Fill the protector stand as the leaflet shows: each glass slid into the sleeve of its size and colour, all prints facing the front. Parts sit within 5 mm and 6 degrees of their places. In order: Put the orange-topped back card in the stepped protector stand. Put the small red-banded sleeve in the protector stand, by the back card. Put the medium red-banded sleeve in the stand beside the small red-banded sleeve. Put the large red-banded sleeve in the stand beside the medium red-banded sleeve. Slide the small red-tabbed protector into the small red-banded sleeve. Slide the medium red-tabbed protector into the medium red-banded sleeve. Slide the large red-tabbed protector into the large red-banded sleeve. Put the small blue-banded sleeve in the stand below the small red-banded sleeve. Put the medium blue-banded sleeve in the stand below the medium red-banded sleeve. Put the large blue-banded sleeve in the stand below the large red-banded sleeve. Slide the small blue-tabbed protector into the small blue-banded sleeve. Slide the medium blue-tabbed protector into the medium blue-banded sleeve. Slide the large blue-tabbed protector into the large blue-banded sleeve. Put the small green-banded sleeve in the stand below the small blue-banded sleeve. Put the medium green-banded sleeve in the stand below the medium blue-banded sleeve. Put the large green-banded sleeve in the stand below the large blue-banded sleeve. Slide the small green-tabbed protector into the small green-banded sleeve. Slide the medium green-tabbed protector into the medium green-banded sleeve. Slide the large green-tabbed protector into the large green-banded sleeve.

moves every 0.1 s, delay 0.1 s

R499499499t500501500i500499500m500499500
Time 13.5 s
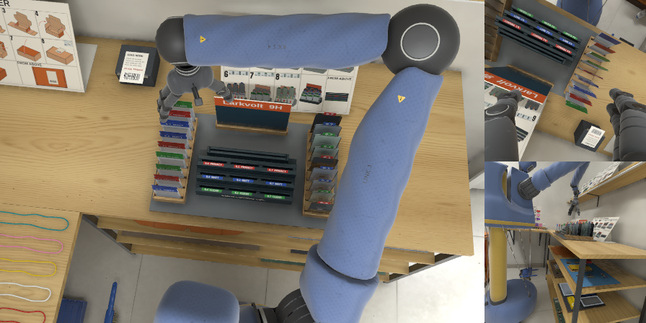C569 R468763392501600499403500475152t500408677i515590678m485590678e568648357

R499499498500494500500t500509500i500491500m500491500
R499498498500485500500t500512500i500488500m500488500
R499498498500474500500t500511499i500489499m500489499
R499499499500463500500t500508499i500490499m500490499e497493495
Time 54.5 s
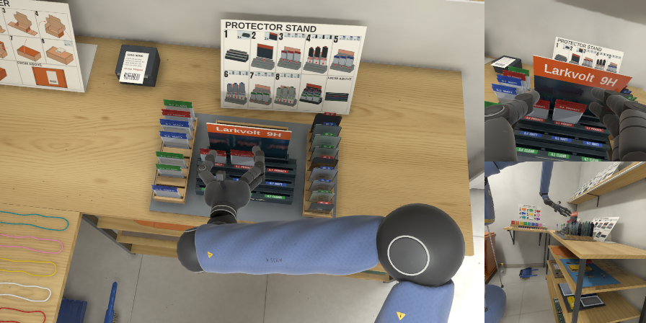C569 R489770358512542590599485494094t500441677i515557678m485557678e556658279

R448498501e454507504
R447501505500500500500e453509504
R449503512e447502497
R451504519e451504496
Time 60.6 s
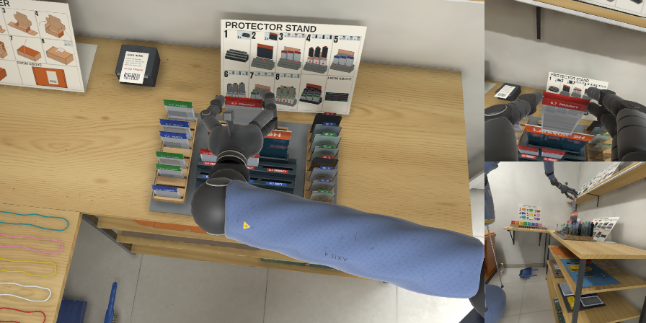C569 R503722368511542590599486494079t500448677i515548678m485552679e588642260

R538528479
R536536487
R531543493
R524545496e523532515
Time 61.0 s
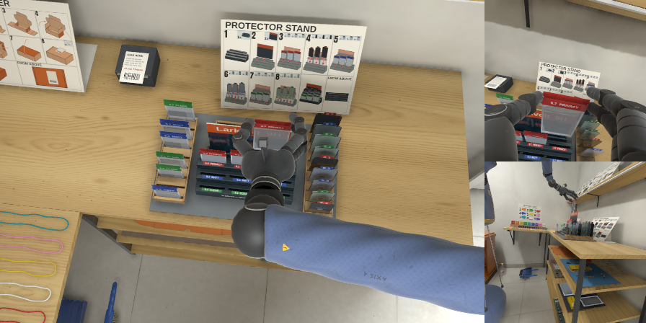C569 R519737361511542590599486494079t500448677i515548678m485552679e601648259

R516548498
R509550500500501499500
R503547501
R498541500
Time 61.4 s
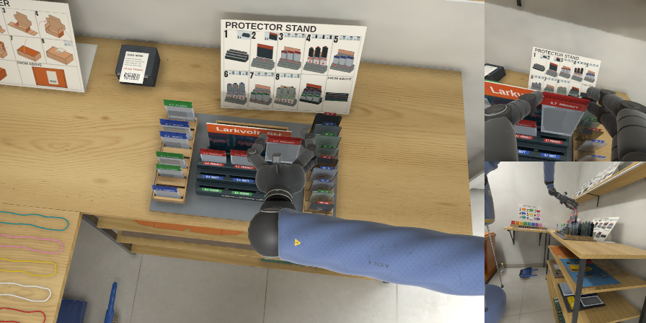C569 R524758362512542590599485493079t500448677i515548678m485552679e602660268

R498528499e496518513
R499517498e499511507
hold
R499500498
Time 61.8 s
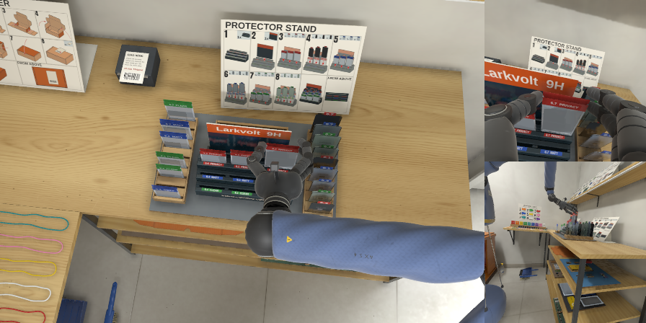C569 R524767362513542590599485493079t500448677i515548678m485552679e600664272

R498498499
R498499499
hold
hold
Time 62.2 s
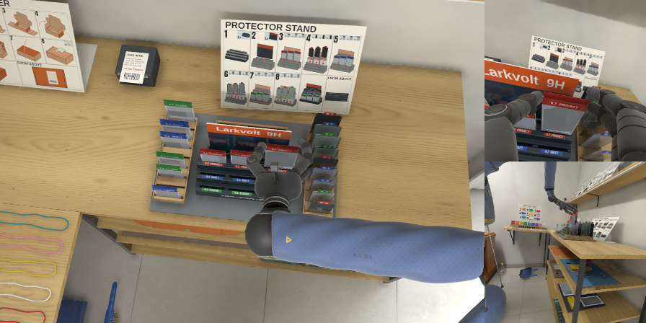C569 R524767362513542590599485493079t500448677i515548678m485552679e600664272

R499501498500500501500
R499503498
R499505499500499501500
R498505499
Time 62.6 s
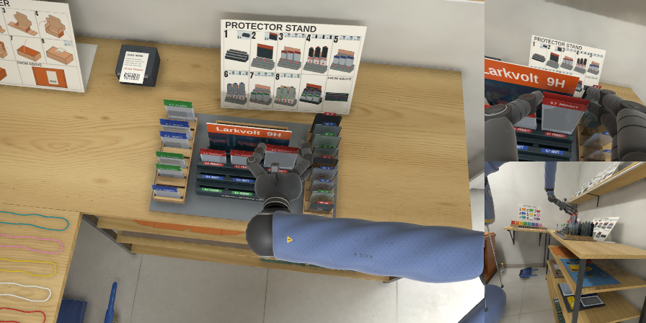C569 R524769362512542590599487494079t500448677i515548678m485552679e601666272

R499504498
R498504498
R499504498
R499504499
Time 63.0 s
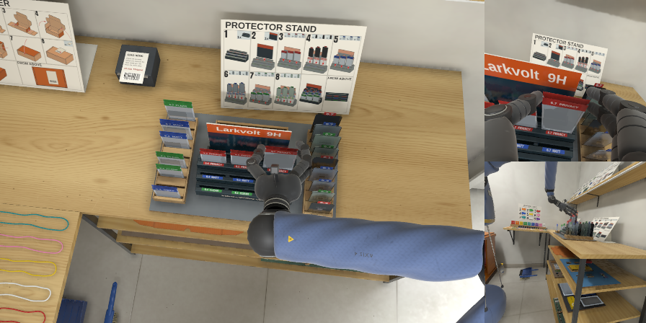C569 R524771362511543590599487494079t500448677i515548678m485552679e601667273

R499502499
hold
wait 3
R499503498
R499507499
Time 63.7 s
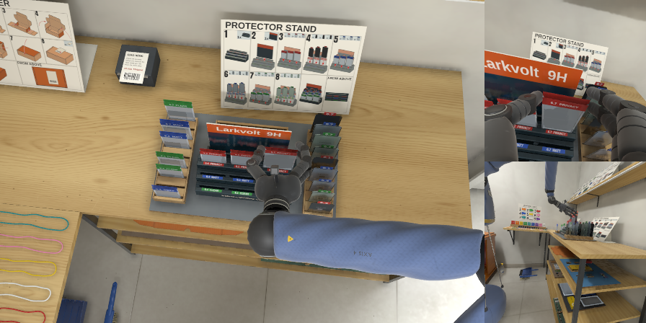C569 R524772362511543590599487494079t500448677i515548678m485552679e601668274

R499509499
R499509499
Rt500501500m500499500
Rt500499500i500501500m500501500
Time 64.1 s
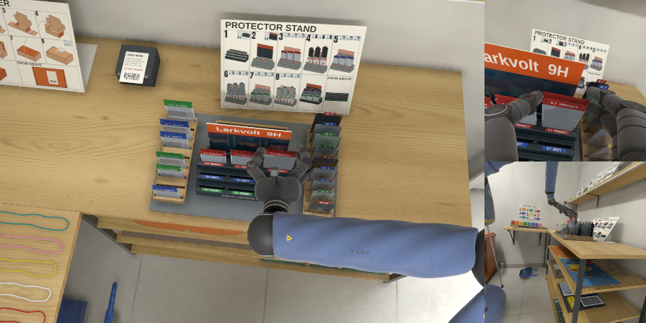C569 R524777362511543590599487494079t500448677i515548678m485552679e600671275

R499498498t500498500i500503500m500502500
Rt500496500i500504500m500504500
Rt500496500i500505500m500504500
Ri500505500m500502500
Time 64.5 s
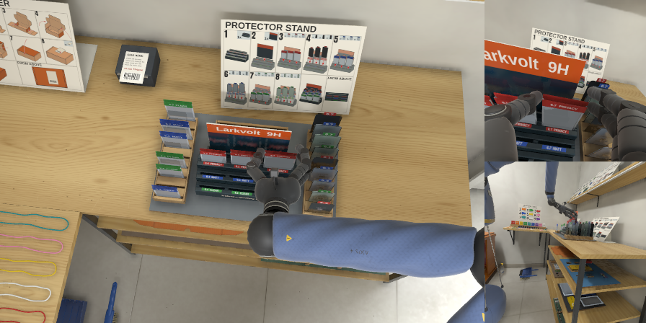C569 R524777362511543590599487494085t500445677i515551678m485555679e600671275

Ri500504500
hold
hold
R498493495e500496498
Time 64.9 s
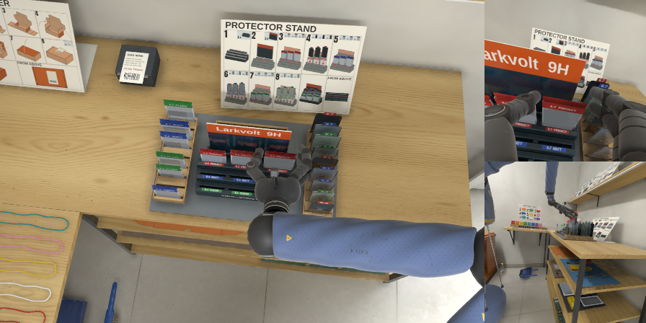C569 R524777362511543590599487494089t500443677i515555678m485556679e600671275

R498486492
R497481488
R498480484
R502482482500500499500
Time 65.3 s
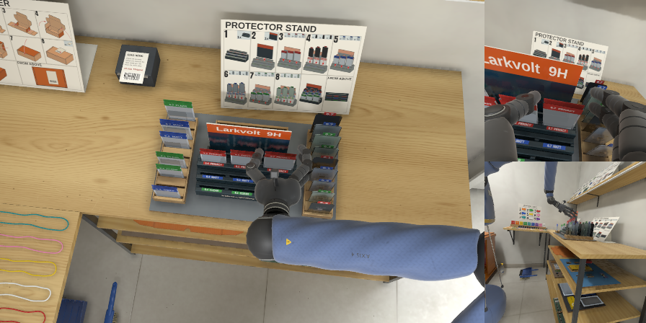C569 R523771359511542590599487494089t500443677i515555678m485556679e600665272

R507487481t500504500i500496500m500497500
R512492480500500498500t500511500i500488500m500489500
R517498479500500497500t500511500
R521503479500500496500t500511500i500488500m500489500e515498492
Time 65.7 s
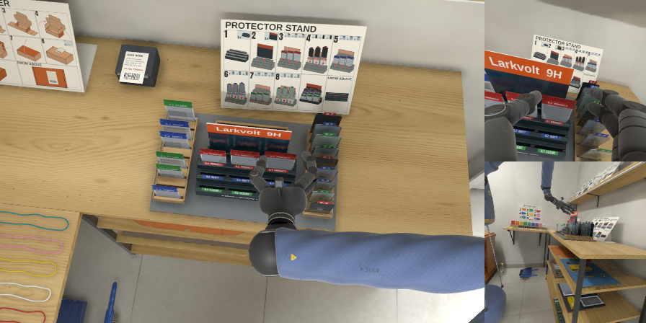C569 R527767352511542590599485495082t500448677i515551678m485552679e602662269

R523506479500500496500t500512500i500488500m500488500
R524509479499500497500t500511500i500489500m500488500
R526512479499500497500t500504499i500497499m500496499
R526514481500499497500t500511497i500491498m500491498
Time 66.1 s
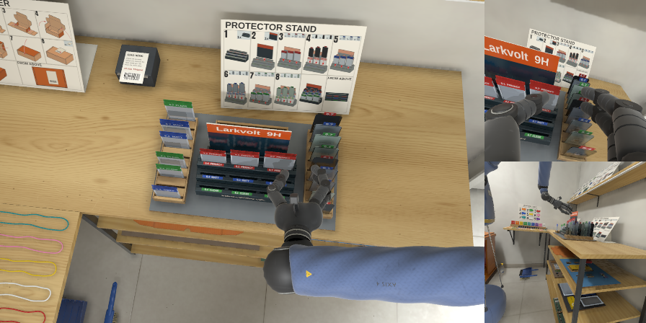C569 R538770342512542590598480496050t500464677i515535678m485536679e611663265

R524516482500499497500t500503499i500498499m500497499e522513495
R522517484500500497500t500508498i500494499m500493499e518513497
R519517486500500497500t500497501i500501501m500500501e516515498
R515518489499500497500
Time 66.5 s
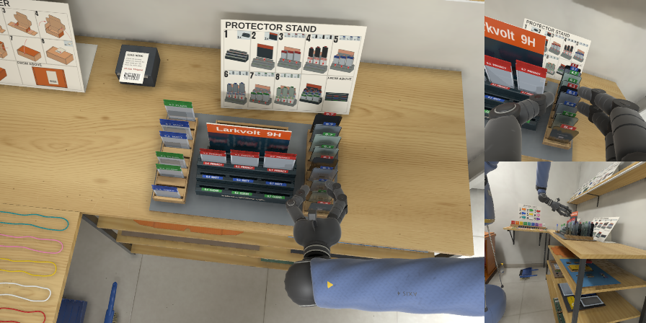C569 R549778335513542590597476497038t500470675i515530677m485531677e618668264

R511516492
R505514494500500499500
R500512496
R498507498
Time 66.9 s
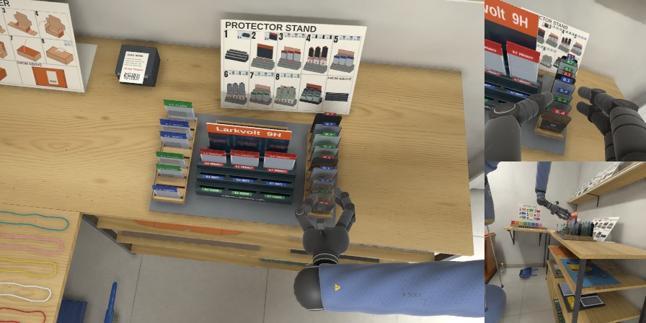C569 R553785332513542590597474498043t500466676i515532678m485532678e619672266

hold
R499499498
hold
hold
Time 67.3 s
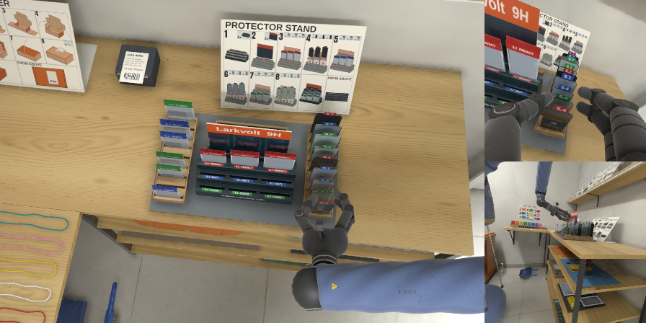C569 R553787333513542590597474498043t500466676i515532678m485532678e619673266

hold
hold
R497499498
hold
hold
